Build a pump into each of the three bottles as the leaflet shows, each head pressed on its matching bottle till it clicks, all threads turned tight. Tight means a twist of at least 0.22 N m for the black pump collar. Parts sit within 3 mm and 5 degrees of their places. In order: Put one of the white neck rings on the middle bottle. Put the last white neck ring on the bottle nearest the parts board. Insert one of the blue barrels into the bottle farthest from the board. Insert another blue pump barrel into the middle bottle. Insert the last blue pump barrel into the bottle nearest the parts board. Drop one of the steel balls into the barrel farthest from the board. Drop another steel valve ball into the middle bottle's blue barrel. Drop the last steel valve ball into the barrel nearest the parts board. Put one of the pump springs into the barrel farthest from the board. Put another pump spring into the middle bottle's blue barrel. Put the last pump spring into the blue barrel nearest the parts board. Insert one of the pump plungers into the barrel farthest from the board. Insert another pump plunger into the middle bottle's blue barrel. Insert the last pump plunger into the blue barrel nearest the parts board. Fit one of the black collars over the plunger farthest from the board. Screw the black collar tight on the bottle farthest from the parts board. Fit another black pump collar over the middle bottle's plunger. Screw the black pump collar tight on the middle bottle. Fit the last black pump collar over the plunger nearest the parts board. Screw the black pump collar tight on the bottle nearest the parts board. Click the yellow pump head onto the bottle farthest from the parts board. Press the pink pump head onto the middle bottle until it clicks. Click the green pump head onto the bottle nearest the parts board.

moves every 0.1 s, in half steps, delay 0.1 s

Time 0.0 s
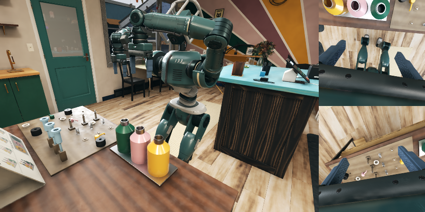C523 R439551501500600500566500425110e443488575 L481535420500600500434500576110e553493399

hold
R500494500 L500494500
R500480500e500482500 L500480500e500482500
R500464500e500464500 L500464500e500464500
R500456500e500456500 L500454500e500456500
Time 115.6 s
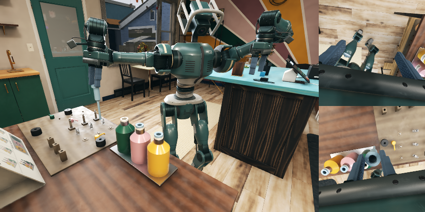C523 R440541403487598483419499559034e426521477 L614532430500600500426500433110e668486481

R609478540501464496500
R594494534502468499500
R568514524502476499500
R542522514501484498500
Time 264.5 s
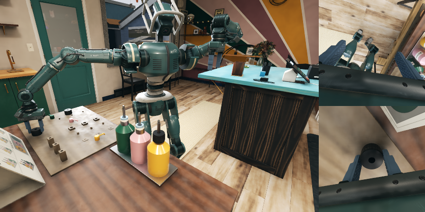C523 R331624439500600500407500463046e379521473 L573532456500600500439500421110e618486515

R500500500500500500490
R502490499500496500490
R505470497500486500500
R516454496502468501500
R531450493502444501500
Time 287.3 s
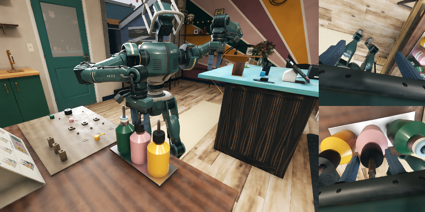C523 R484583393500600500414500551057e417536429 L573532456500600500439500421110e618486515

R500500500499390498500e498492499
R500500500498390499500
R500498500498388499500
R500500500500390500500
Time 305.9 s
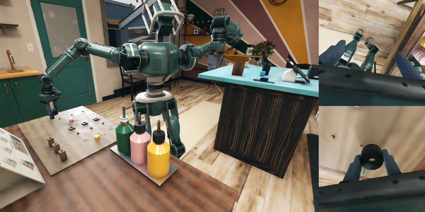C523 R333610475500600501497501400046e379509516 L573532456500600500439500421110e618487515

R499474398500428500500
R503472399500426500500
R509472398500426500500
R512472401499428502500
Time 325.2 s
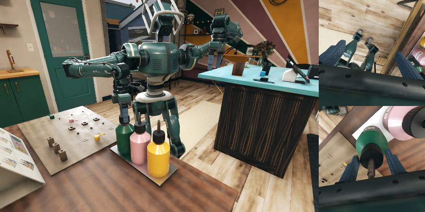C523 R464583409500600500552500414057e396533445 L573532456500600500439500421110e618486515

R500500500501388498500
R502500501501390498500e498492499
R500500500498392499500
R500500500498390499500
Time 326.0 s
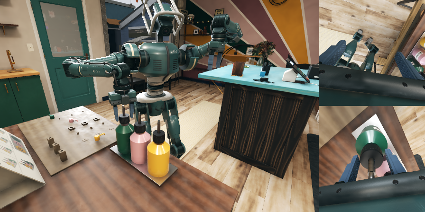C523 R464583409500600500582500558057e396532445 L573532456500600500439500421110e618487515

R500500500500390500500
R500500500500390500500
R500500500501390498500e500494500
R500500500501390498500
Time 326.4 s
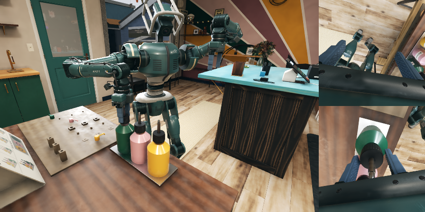C523 R464583409500600500513500599057e396533444 L573532456500600500439500421110e618487515

R500500500498390499500
R500502500498390499500
R500500500500390500500
R498498499500388500500
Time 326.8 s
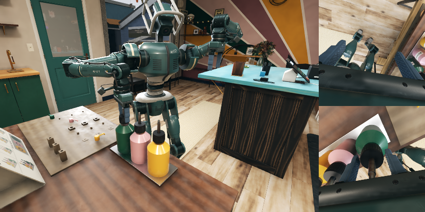C523 R464583410500600500436500577057e396532445 L573532456500600500439500421110e618486515

R500500500500390500500
R500500500499390498500e500492500
R500500500501390498500
R500498500500390500500
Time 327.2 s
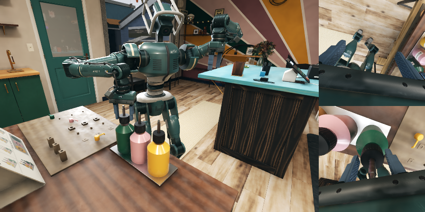C523 R464583409500600500400500505057e396532445 L573532456500600500439500421110e618487515

R500500500500390500500
R500502500499394498500
R500500500499428498500
R500500500500470500500
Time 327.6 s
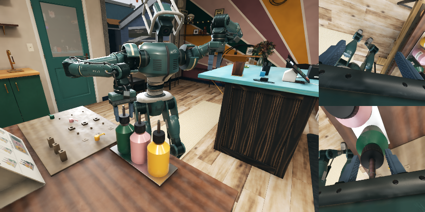C523 R464583409500600500428500431057e396532445 L573532455500600500439500421110e618487515

hold
R500500500500500500500
R500500500500500500495
hold
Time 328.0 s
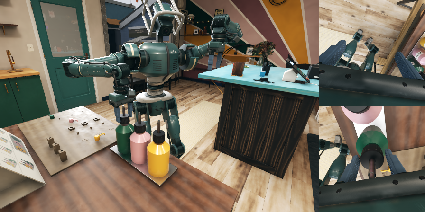C523 R464583409500600500438500422057e396532445 L573532455500600500439500421110e618487515

R500500500500500500495
R500500500500500500495
hold
R500500500500500500495
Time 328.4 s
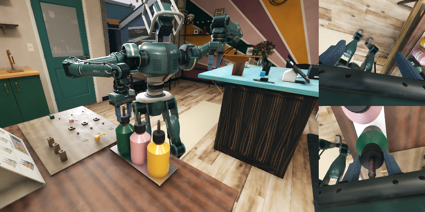C523 R464583409500600500438500422047e396532445 L573532456500600500439500421110e618487515

hold
R500500500500500500495
R500500500500504500500
R500500500500538500500
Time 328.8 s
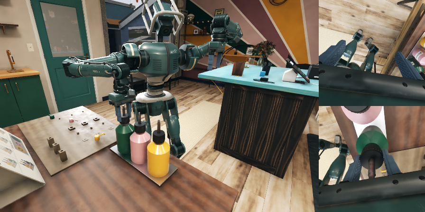C523 R464583409500600500438500422045e396532445 L573532456500600500439500421110e618487515

R500500500500580500500
R500500500500604500500
R500500500500608500500
R500500500502610501500e500496500
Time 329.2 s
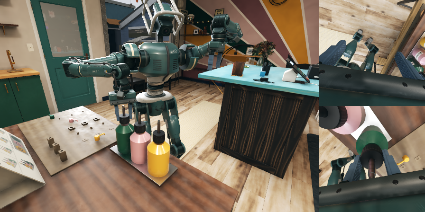C523 R464583409500600500405500470045e396532445 L573532456500600500439500421110e618487515

R502500501502610501500
R502500501499610502500
R502500501499612502500
R502500501502612501500
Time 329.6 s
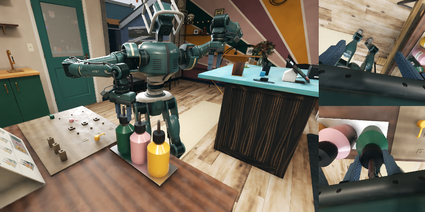C523 R464584409500600500413500550045e396532445 L573532455500600500439500421110e618486515

R502500501502610501500
R502500501502608501500
R502500501502610501500e501496498
R502500501502610501500
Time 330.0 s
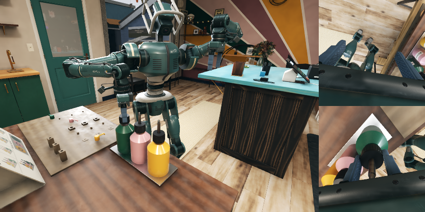C523 R463584409500600500477500597045e396533445 L573532456500600500439500421110e618486515

R502500501502610501504
R502500501502610501500
R502500501500612500500
R502500499500610500500
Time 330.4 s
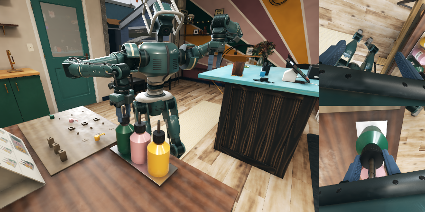C523 R463584410500600500556500583045e396532445 L573532456500600500439500421110e618486515

R502500499500610500500
R502500499500610500500
R502500499500610500500e501492498
R502500499500610500500
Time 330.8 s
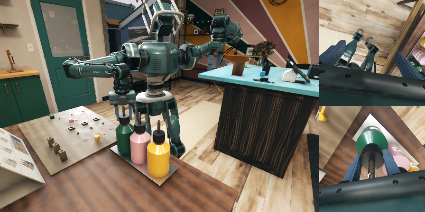C523 R464584410500600500599500515045e396533445 L573532456500600500439500421110e618486515

R501500498500610500500
R501500498500610500500
R501500498500612500500
R501500498502610501500
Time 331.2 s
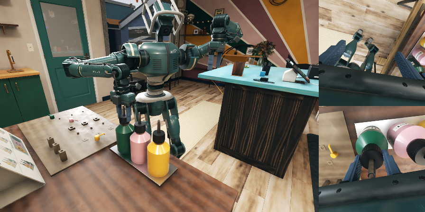C523 R464584410500600500578500438045e396532445 L573532456500600500439500421110e618486515

R501500498502610501500
R500500500502610501500
R500500500502608501500
R500500500502574501500
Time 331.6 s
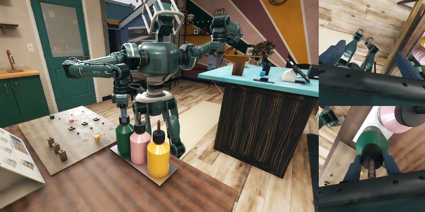C523 R464584409500600500508500400045e396533445 L573532456500600500439500421110e618486515

R500500500502530501500
hold
hold
R500500500502500501512
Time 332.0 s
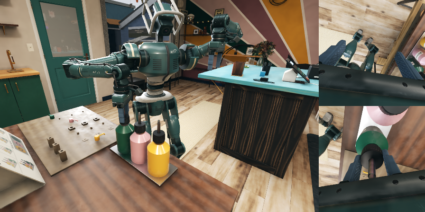C523 R464584409500600500485500401045e396533445 L573532456500600500439500421110e618486515

hold
hold
hold
R500500500500496500500
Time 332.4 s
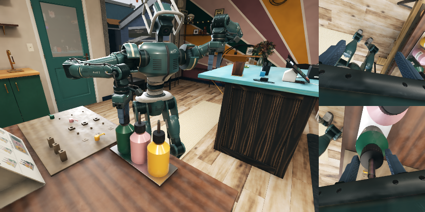C523 R464584409500600500485500401057e396533445 L573532456500600500439500421110e618486515

R500500500500462500500
R500500500500418500500
R500500500500392500500e501492498
R500500500501386498500
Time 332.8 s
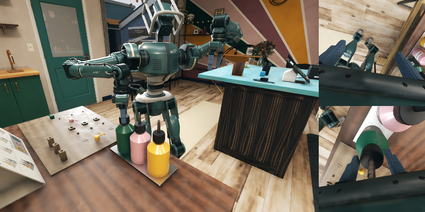C523 R464584409500600500525501403057e396534445 L573532456500600500439500421110e618486515

R500498500501386498500
R500500500498388499500
R500500500498388499500
R500500500500386500500
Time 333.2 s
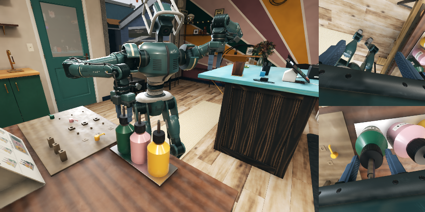C523 R464584409500600500589500454057e396533445 L573532456500600500439500421110e618486515

R500500500500386500500
R500500500500386500500
R500500500500386500500
R500500500500386500500e501492498
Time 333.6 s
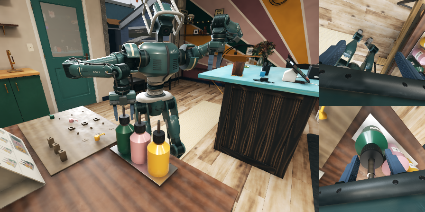C523 R464584409500600500593500537057e396533445 L573532456500600500439500421110e618486515

R500500500500386500500
R500500500500390500500
R500500500500424500500
R500500500500468500500
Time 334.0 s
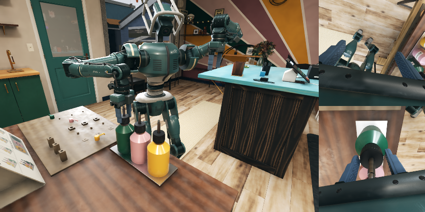C523 R464584409500600500538500593057e396532444 L573532456500600500439500421110e618487515

hold
hold
R500500500500502500495
hold
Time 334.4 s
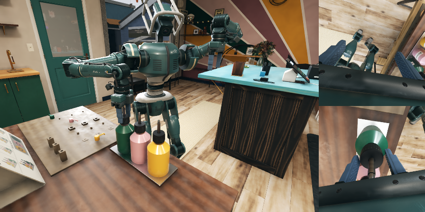C523 R464584409500600500531500595057e396532444 L573532456500600500439500421110e618487515

R500500500500500500495
R500500500500500500495
R500500500500500500495
R500500500500500500495
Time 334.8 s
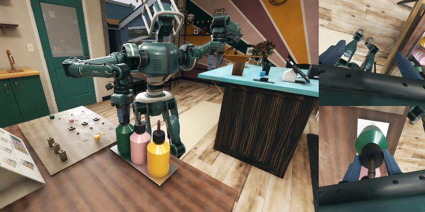C523 R464584409500600500532500595047e396532444 L573532455500600500439500421110e618487515

hold
R500500500500500500495
R500500500500504500500
R500500500500538500500
R500500500500582500500
R500500500500606500500
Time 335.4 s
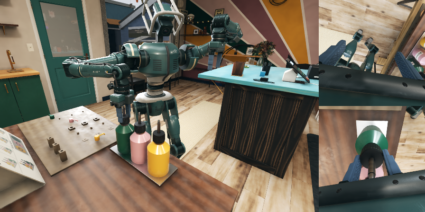C523 R464584409500600500550500587047e396532444 L573532455500600500439500421110e618487515

R500500500500612500500
R499500502500614500500
R499500502502614501500
R499500502502614501500
